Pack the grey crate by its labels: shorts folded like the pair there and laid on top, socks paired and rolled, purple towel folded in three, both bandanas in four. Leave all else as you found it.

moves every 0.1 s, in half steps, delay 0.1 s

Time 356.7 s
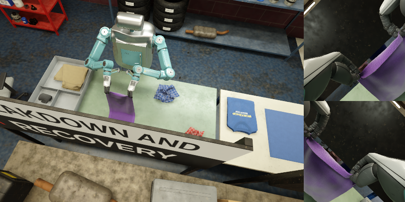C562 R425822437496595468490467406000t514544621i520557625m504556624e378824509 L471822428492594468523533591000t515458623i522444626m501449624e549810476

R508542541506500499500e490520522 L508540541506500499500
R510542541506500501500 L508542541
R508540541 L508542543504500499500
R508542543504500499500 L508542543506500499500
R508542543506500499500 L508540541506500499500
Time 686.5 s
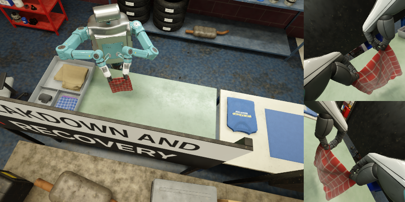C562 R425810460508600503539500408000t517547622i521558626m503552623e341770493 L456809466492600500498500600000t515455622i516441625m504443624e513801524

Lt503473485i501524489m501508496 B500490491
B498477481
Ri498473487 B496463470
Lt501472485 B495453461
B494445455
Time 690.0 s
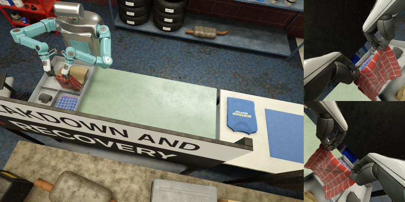C562 R311810469508600500501500400000t517547622i521558626m503552623e244770532 L342810463492600503536500593000t518454622i521441626m504451622e416801496

hold
R494500497 L494500497
R485500493 L483500493
R475502488 L475502488
R469504485 L469504485
R471506484 L471508484
R473508484 L473508484
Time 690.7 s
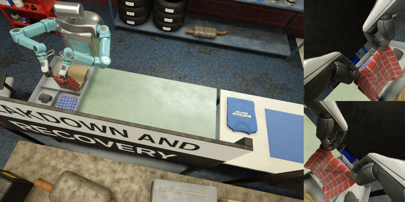C562 R307810467508600500501500400000t517547622i521558626m503552623e242772533 L338810461492600503536500593000t518454622i521441626m504451622e411800496

R475510484 L475510484
R479512486 L477512486
R481514486 L481516488
R485516485 L485518487
R487522487 L487524487
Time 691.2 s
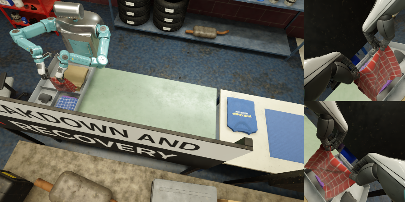C562 R300813463508600500501500400000t517547622i521558626m503552623e240774534 L331813457492600503536500593000t518454622i521441626m504451622e406800496

R487528487 L487528487
R491526491 L491526491
R495520492 L495518492
R498510496 L498510496
hold
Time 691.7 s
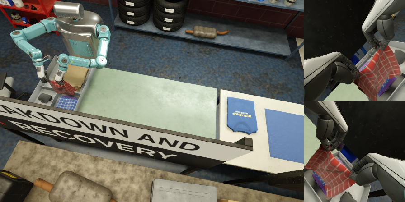C562 R298819460508600500501500400000t517547622i521558626m503552623e240778534 L328819454492600503536500593000t518454622i521441626m504451622e404803496

hold
hold
hold
hold
R502498500
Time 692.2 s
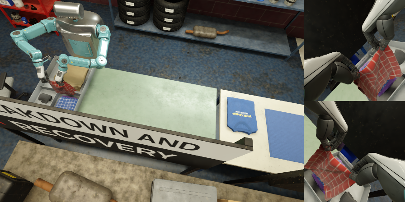C562 R298820459508600500501500400000t517547622i521558626m503552623e240778534 L328820454492600503536500593000t518454622i521441626m504451622e404803496

hold
hold
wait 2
R500504500 L500504500
R500518498e499550492 L500516500e490532501
R500536498e501596484 L500534498e480564502
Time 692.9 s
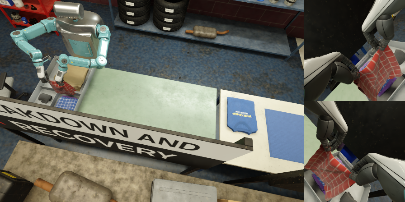C562 R298820459508600500501500400000t517547622i521558626m503552623e240778534 L328820454492600503536500593000t518454622i521441626m504451622e404803496

R498550498502500500500e503616482 L500552498e478582502
R498550498e507612483 L500552498e480580502
R500546500e509604485 L500546500e480574500
R502534502e513594483 L500532502e476564498
R500516502e515574485 L500516502e476548498
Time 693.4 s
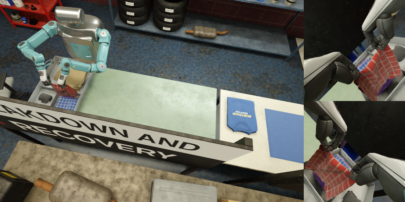C562 R298831459508600501501501400000t517547622i521558626m503552623e241805530 L328832454492600503536500593000t518454622i521441626m504451622e399822497

Re511540491 Le482524501
hold
L500498502
hold
hold
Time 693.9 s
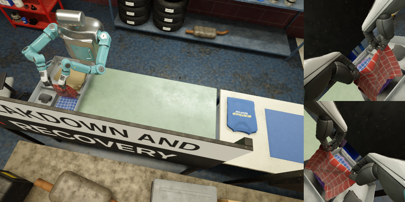C562 R298833460508600500501500400000t517547622i521558626m503552623e243815528 L328833454492600503536500593000t518454622i521441626m504451622e396829497

hold
R500500502498500500500
hold
R500500500
hold
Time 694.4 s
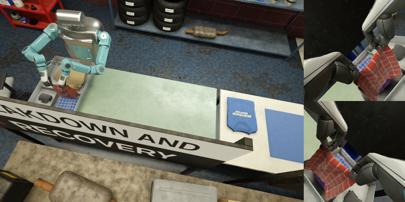C562 R298833460508600500501500400000t517547622i521558626m503552623e243815528 L328833454492600503536500593000t518454622i521441626m504451622e396829497

hold
R500508496 L500508498
R501516492 L501516494e512498497
R501526488 L501526488500500498500e522494494
R501532482 L501530482e524492494
R498532478498500500500 L500530476498500500500e522494496
